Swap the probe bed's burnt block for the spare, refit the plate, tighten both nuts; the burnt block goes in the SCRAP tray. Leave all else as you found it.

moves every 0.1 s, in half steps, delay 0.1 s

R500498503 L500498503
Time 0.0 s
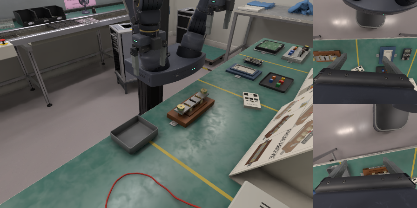C536 R493582417500600500575500566110e462501486 L562561467500600500575500566110e575501545

R500492503 L500494503
R500478503e500482500 L500480503e500482500
R500462503e500464500 L500462503e500464500
R500452503e500456500 L500452503e500456500
R500448503e499458502 L500450503e500458500
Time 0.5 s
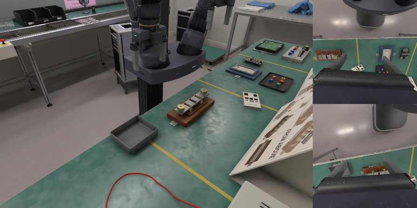C536 R493576418500600501575500566110e462498486 L562556467500600500575500566110e575498544

R500454503e500460500 L500454503e500460500
R500462503e501458498 L500462503e500458500
R500478503e503466497 L500478503e500466500
hold
hold
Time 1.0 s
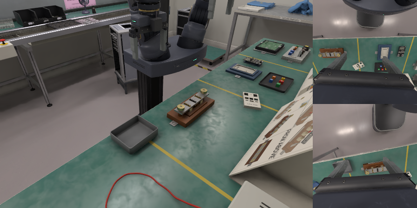C536 R493567417500600501575500566110e462487486 L562547467500600500575500566110e575487544

hold
hold
hold
B500497500
B501491501
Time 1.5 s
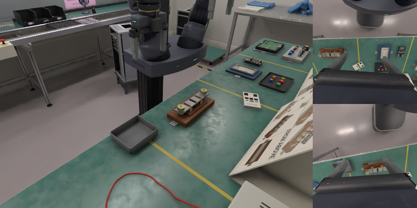C536 R493567417500600501575500566110e462487486 L562547467500600500575500566110e575487544

B502482503
B503472505
B503463506
B504455507
B505449508
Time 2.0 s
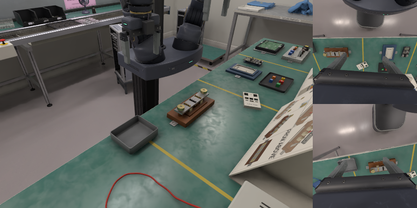C536 R485567407500600500574500567110e455487477 L554547458500600500574500567110e567487537

B506442509
B507438510
B507434510
B507431511
B507430511
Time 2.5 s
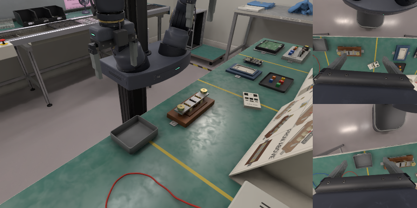C536 R468567382500600500572500570110e437487452 L535547435500600500572500569110e546487516

B507431511
B507430511
B507434510
B507438510
B506445509
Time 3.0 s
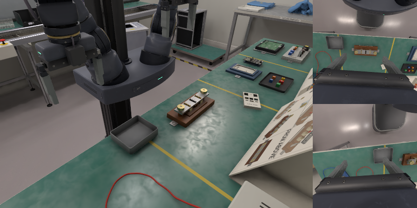C536 R450568353500600501569500572110e415487422 L514547409500600500569500572110e522487489

B505451508
B504458506
B503465505
B502474504
B502483503
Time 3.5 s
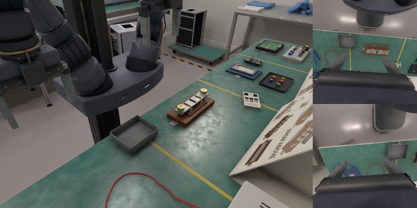C536 R439567334500600501567500574110e402487401 L502547392500600500567500574110e507487472

hold
hold
hold
hold
hold
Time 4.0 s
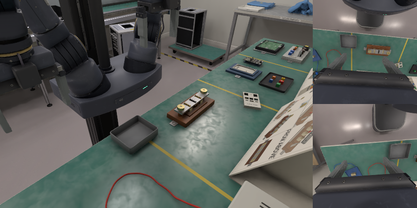C536 R438567332500600500567500574110e399487397 L501547390500600500567500574110e504487468

hold
hold
R518506512500518500460 L508508509500522500460
R539514521500540500460 L518518512500546500460
R565524534500564500460 L532528518500574500460
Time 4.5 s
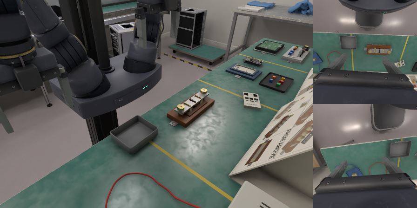C536 R440568333500600501573500568110e400487397 L501548390500600500575500567110e505487468

R580530541500582500500 L538536526500594500460
R589534546500590500460 L543540527500604500460
R592536545500592500460 L543542527500606500463
R589536546498592499466 L541540525500606500500
R589534546498594499500 L541540525500606500500
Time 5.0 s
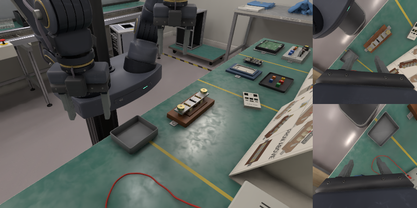C536 R460577343499600501600501506070e407487391 L511557396500600500600500494060e513488473

R592536548501596498500 L543542527499608502500
R593536547501594498500 L543542527499608502500
R589534543498590499500 L543540527500608500500
R580530541498584499500 L541540525498608499500
R561524533501566498500 L541542525500608500500
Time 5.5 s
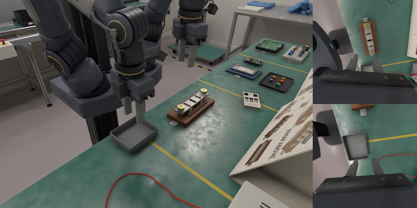C536 R486587356499600500565501424042e424488385 L523570403500600500541500409042e522490478

R541516523501546498500 L541542525500608500500
R520506511498522499500 L542542524500606500500
L541540525498606499500
R499498502 L541540525498606499500
L541542525500606500500
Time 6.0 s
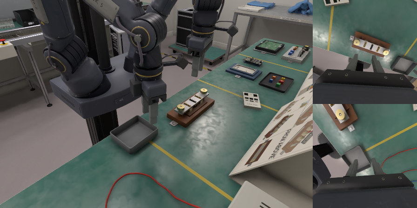C536 R494590360500600500541500409042e433489384 L535581409500600500446500416042e530494482

L541548523500604500500
L537552522500596500500
L523550516500566500500
L511544509500532500500
L503526503
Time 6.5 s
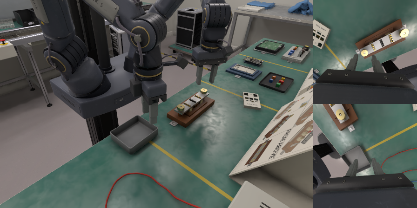C536 R494590360500600500541500409042e433489384 L544595414500600501402500478042e540500484

L500508500498502499500
hold
L499498502
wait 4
R497498500 L497498503
hold
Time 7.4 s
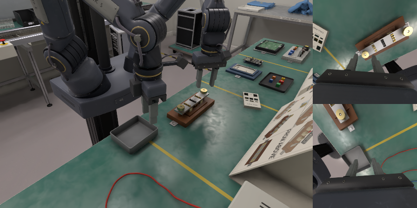C536 R494590360500600500541500409042e433489384 L544597414500600500402500480042e541501483

hold
L497498500
hold
L499500502
L499508502
L498518499
L498524499
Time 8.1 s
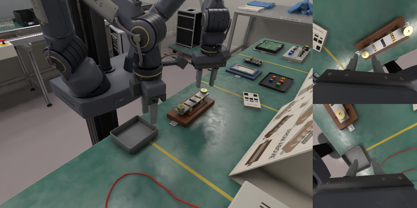C536 R494590360500600500541500409042e433489384 L544597414500600500402500480042e541501483

L497528500
L499522502
R497498503 L499512502
L499504502
hold
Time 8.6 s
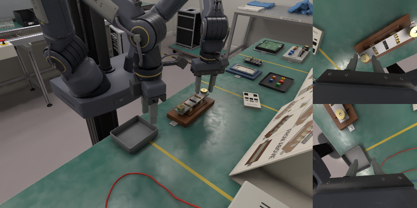C536 R494590360500600500541500409042e432489384 L544603414500600500402500480042e543503481

hold
L499498502500500500475
hold
hold
hold
hold
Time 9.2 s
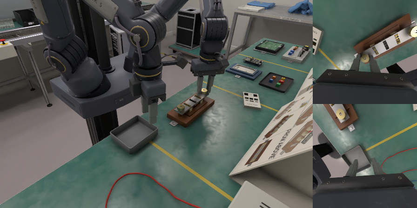C536 R494590360500600500541500409042e432489385 L544604414500600500402500480025e543504481

hold
hold
L499500502500500500504
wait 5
L499500502500468500500
L497500500500432500500
L499500502500408500500
L499498502500394500500
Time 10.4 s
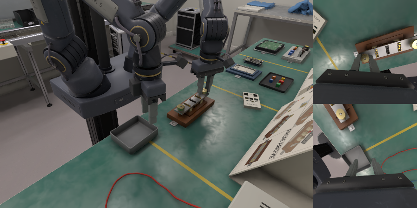C536 R494590360500600500541500409042e432489385 L544604414500600500413500451025e542503480

L499498502500388500500
L499498502500390500500
L499498502500388500500
L499500502500390500500
L499500502500386500500
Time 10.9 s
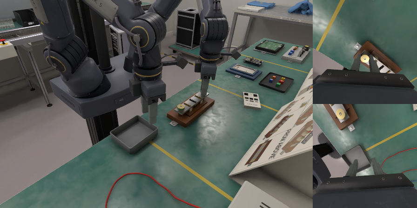C536 R494590360500600500541500409042e432489385 L544604414500600500497500400025e536499477

L500498503501388498500
L500498503501386498500
L500498503500388500500
L499498504500386500500
L499500504500388500500
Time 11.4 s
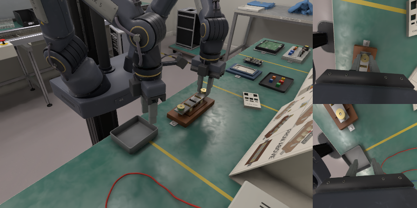C536 R494590360500600500541500409042e432489385 L544604414500600500585500447025e530495473

L499500504502388501500
L497500503502390501500
L497498503503388500500e468492477
L497498503501388498500
L497498503500390500500
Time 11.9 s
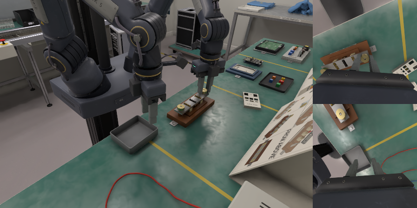C536 R494590360500600500541500409042e432489385 L544603414500600500589500546025e523493469

L497500503500386500500
L497500503500390500500
L497498503500388500500
L497498503500388500500
L497498503500386500500
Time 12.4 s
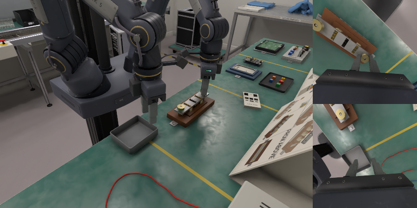C536 R494590360500600500541500409042e432489385 L544603414500600500506500600024e515491464

L497498503500388500500
L497500503502388501500
L497500503502390501500
L497498503500390500500
L497498503501388498504
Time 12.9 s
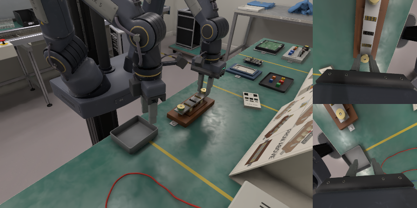C536 R494590360500600500541500409042e432489385 L544603414500600500423500564024e506491457

L497498503501388498500
L497498503500388500500
L497498503500392500512
L497498503500402500500
L497498503502420501500e459522462
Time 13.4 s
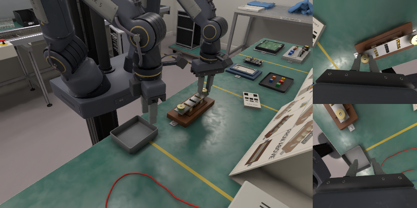C536 R494590360500600500541500409042e432489385 L544603414500600500409500458023e495494449

L497498503502454501500
hold
hold
hold
hold
L499500502500532500500
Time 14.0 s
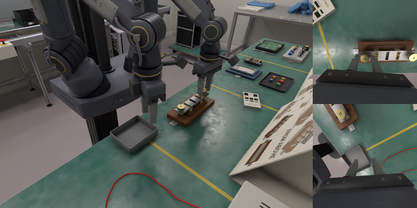C536 R494590360500600500541500409042e432489385 L544603414499600500425500434035e489497444

L499500502500566500500
L500498503500592500500
L500498503500604500500
L499500502500610500500
L499500502500612500500
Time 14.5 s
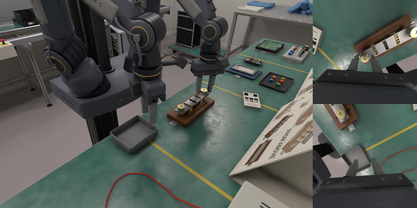C536 R494590360500600500541500409042e432489385 L544603414500600501401500489035e496494449

L499498502499612502500
L499498502499612502500
L500498503500614500500
L499498502500612500500
L499498502499608502500
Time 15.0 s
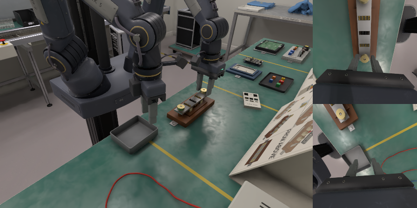C536 R494590360500600500541500409042e432489385 L544603414500600501442499581035e507491458

L499498502499610502500
L499500502500610500500
L499500502500612500500
L499498502500612500500
L500498503500612500500
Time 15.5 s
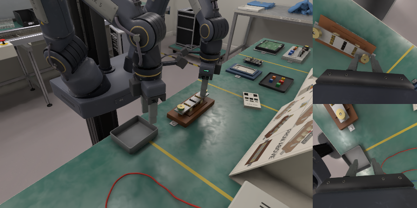C536 R494590360500600500541500409042e432489385 L544603414500600500539500592035e516492464

L499498502500610500500
L499500502500612500500
L499500502500610500500
L499498502500612500500
L499498502500612500500
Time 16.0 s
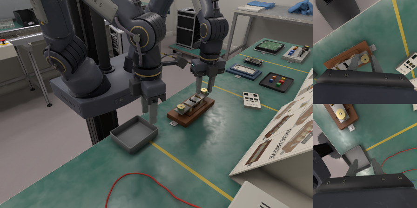C536 R494590360500600500541500409042e432489385 L544603414500600500599500514035e524493470

L499498502500612500500
L499500502500614500500
L499500502500612500500
L499500502500610500500
L499498502500610500500
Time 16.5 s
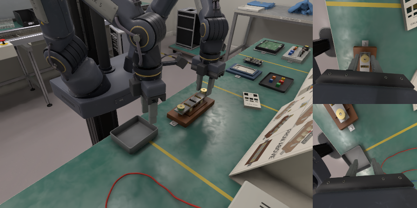C536 R494590360500600500541500409042e432489385 L544603414500600500561500421035e531496474

L499498502500610500500
L499498502500612500500e519510508
L499500502500614500500
L499500502500612500500
L499500502500612500500
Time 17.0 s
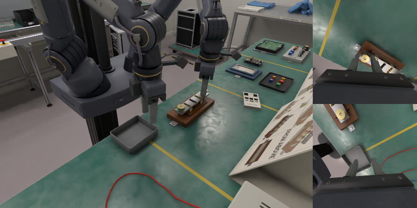C536 R494590360500600500541500409042e432489385 L544603414500600500464500407035e536499477

L499498502500608500500
L499498502500596500500
L499498502500582500500
L499498502500548500500
L499500502500516500500
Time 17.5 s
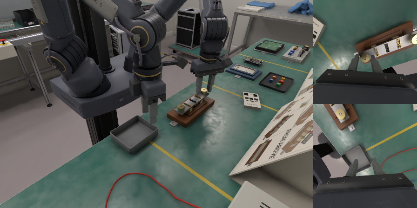C536 R494590360500600500541500409042e432489385 L544603414500600500404500473035e542503480

hold
L499500502500500500482
L499498502
hold
hold
hold
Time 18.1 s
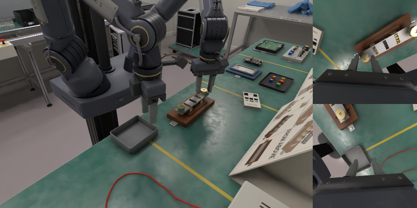C536 R494590360500600500541500409042e432489385 L544603414500600500402500481031e543503480

hold
L497498500500494500500
L497498500500466500500
L497498500500436500500
L499498502500412500500
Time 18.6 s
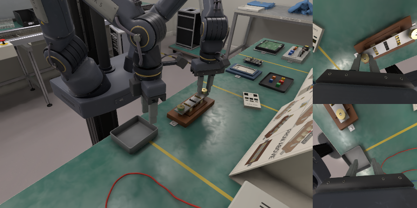C536 R494590360500600500541500409042e432489385 L544603414500600500403500476025e542503480

L499498502500396500500
L500498500500390500500
L500498500500386500500
L499498502500390500500
L499498502501390498500
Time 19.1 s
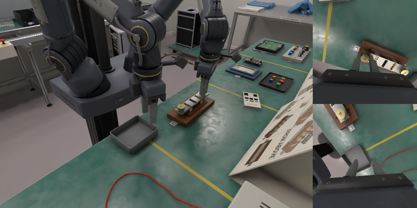C536 R494590360500600500541500409042e432489385 L544603414499600500467500405025e537499477

L500498503501388498500
L500498503501386498500
L500498503501386498500
L500498503501388498500
L499498504501390498500
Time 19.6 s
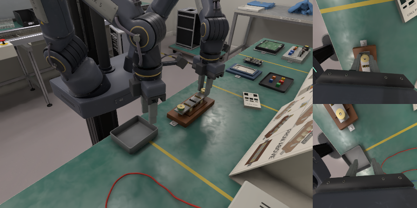C536 R494590360500600500541500409042e432489385 L544603414500600500556500417025e530496474

L499498504500390500500
L499498504500388500500
L499498504501388498500
L499498504501386498500e468492477
L497498503500388500500
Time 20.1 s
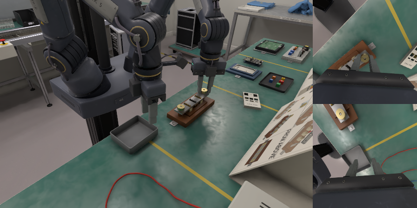C536 R494590360500600500541500409042e432489385 L544603414500600500599500517025e524493470

L496498505500390500500
L496498505502390501500
L496498505502388501500
L496498505502386501500
L495498503500388500500
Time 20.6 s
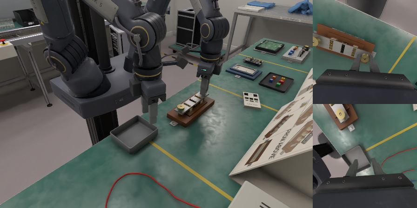C536 R494590360500600500541500409042e432489385 L544603414500600500536500593025e516491465

L496498502500390500500
L496498502502388501500
L496500502502386501500
L496500502500390500500e456506465
L496500502500388500500
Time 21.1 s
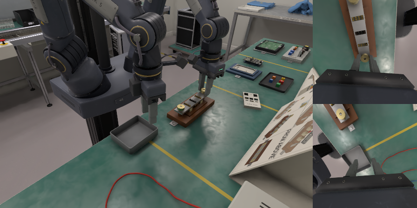C536 R494590360500600500541500409042e432489385 L544603414500600500438500578025e507491458

L496500502500390500500
L497500500500388500500
L497500500502388501500
L497500500502392501510
L497500500501402498500
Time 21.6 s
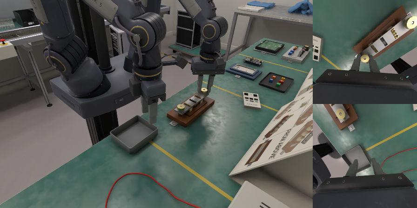C536 R494590360500600500541500409042e432489385 L544603414500600500401500486025e496494449

L499500502501420498500
L499498502500454500500
hold
L500500503500498500500
hold
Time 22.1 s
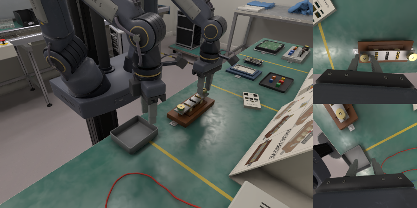C536 R494590360500600500541500409042e432489385 L544603414500600500425500434035e489497444

hold
hold
L499498502500532500500
L499498502500568500500
L500498503500592500500
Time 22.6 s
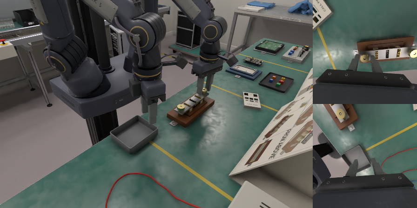C536 R494590360500600500541500409042e432489385 L544603414500600500416500446035e490496445

L500500503500604500500
L499500502500610500500
L499498502500610500500
L499498502499612502500
L499498502499610502500
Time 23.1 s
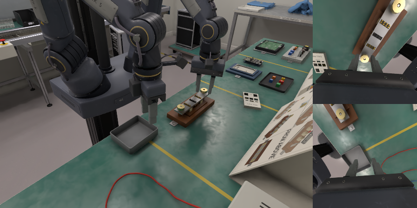C536 R494590360500600500541500409042e432489385 L544603414500600500409500540035e500492453

L500498503500612500500
L499498502500612500500
L499500502500610500500
L499498502500610500500
L499498502500612500500
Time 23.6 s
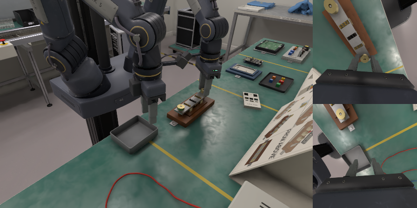C536 R494590360500600500541500409042e432489385 L544603414500600500488500599035e510491461

L499498502500612500500
L499500502500612500500
L499500502500610500500
L499498502502610501500
L499498502502612501500
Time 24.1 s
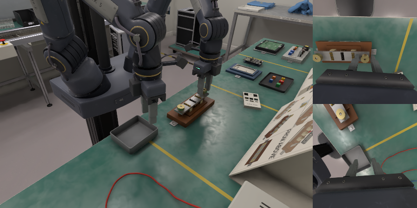C536 R494590360500600500541500409042e432489385 L544603414500600500580500561035e519492467

L499498502500612500500
L499500502500612500500
L499500502500610500500
L500498503499610502500
L500498503500612500500
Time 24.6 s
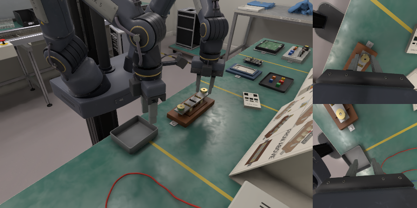C536 R494590360500600500541500409042e432489385 L544603414500600500593500462035e526494471

L499500502500612500500
L497500500500610500500
L499498502500610500500
L499498502500610500500
L499500502500612500500
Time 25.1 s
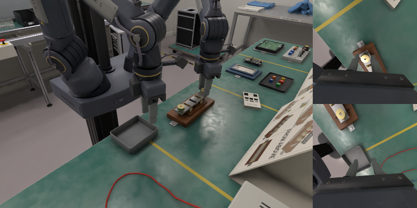C536 R494590360500600500541500409042e432489385 L544603414500600500514500401035e533497475

L499500502500610500500
L499498502500612500500
L499498502499610502500
L499500502500612500500
L499500502500598500500
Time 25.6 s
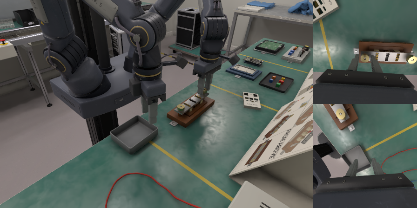C536 R494590360500600500541500409042e432489385 L544603414500600500429500429035e540501479

L499498502500580500500
L500498500500546500500
hold
hold
L497498503500500500482
